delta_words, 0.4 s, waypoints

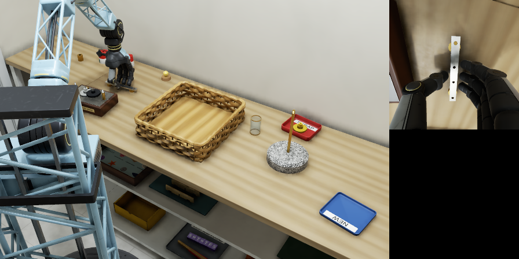R -369 1053 1770, 2 100 3, 45 -4 89, 24, tips 0 -25 175, 30 22 178, 0 22 178, -30 22 178. Base. Camera 1887, -1 60 80, 100 2 0

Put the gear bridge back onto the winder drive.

R down 6 tipaway 0 close 12t500506500i500493500m500492500r500493500 B500500500
